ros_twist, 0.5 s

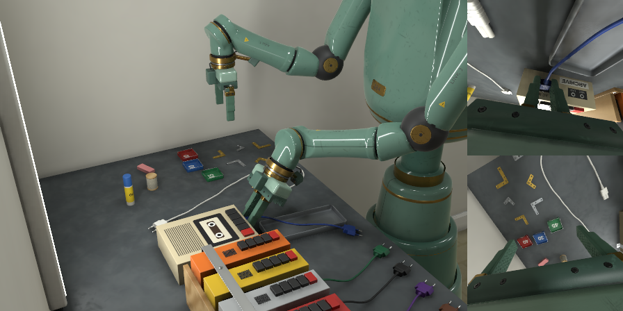R 448 -271 975, 0 0 -100, 0 100 0, 110. L 475 36 818, 57 10 -82, -17 99 0, 18. Base. Camera 757 1024 1548, -22 -85 -48, -96 26 -3

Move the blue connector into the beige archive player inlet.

right_twist: {linear: {x: 0.000, y: 0.000, z: 0.000}, angular: {x: 0.00, y: 0.00, z: 0.00}}
right_gripper: {position: 0.110}
left_twist: {linear: {x: 0.000, y: 0.000, z: 0.000}, angular: {x: 0.01, y: 0.00, z: 0.00}}
left_gripper: {position: 0.042}
cmd_vel: {linear: {x: 0.000, y: 0.000}, angular: {z: 0.000}}
